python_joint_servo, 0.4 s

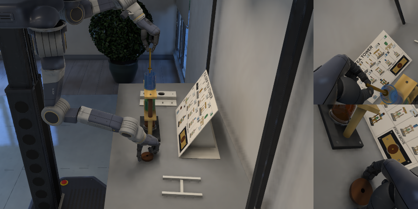R joints 76 -3 -64 79 30 -58 -64, 426 -166 24, -1 0 -100, 77 64 -1, 72, tips 15 3 125, 24 90 126, 6 90 126, -10 40 66, -22 39 60. L joints 40 94 -75 115 69 -81 57, 449 69 441, 1 -1 -100, -94 35 -1, 0, tips 16 -37 124, 17 -55 125, 6 -45 63, -10 -43 56, -22 -42 51. Torso joints 674. Base. Camera 384 -1288 939, 6 86 -50, 100 -6 2
right.servo_j([1.332, -0.058, -1.120, 1.387, 0.528, -1.009, -1.119])
right.gripper.move(0.072)
right.move_thumb(0.015, 0.003, 0.125)
right.move_index(0.024, 0.090, 0.126)
right.move_middle(0.006, 0.090, 0.126)
right.move_ring(-0.010, 0.040, 0.066)
right.move_little(-0.022, 0.039, 0.060)
left.servo_j([0.689, 1.636, -1.304, 2.015, 1.200, -1.407, 0.987])
left.gripper.move(0.000)
left.move_thumb(0.016, -0.037, 0.124)
left.move_index(0.017, -0.055, 0.125)
left.move_middle(0.006, -0.045, 0.063)
left.move_ring(-0.010, -0.043, 0.056)
left.move_little(-0.022, -0.042, 0.051)
torso.move(0.674)
base.move(0.000, 0.000, 0.000)

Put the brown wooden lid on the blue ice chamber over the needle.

right.servo_j([1.329, -0.057, -1.117, 1.367, 0.536, -0.990, -1.133])
right.move_middle(0.006, 0.091, 0.126)
right.move_little(-0.021, 0.039, 0.060)
left.servo_j([0.702, 1.554, -1.434, 2.045, 1.066, -1.333, 1.024])
left.move_thumb(0.017, -0.046, 0.121)
left.move_index(0.018, -0.046, 0.122)
left.move_middle(0.006, -0.044, 0.063)
left.move_little(-0.022, -0.041, 0.051)
